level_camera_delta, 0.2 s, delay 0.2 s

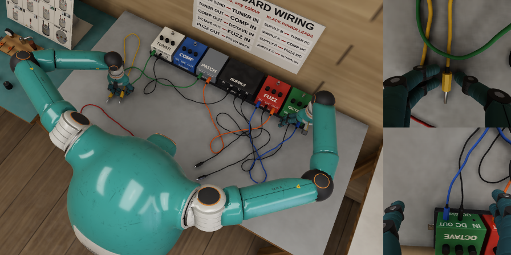R 477 1155 509, 0 100 0, -93 0 38, 126, tips 0 -74 146, 12 74 147, -12 73 147. L -260 1250 719, -1 100 0, 99 1 -17, 21, tips 0 19 146, 12 -19 146, -12 -19 147. Base. Camera 2087, 4 91 40, 100 -4 0

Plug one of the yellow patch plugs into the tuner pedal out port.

R500500500t500499500i500501500m500501500 L500501500500500500491t500495500i500504500m500505500 B500500500
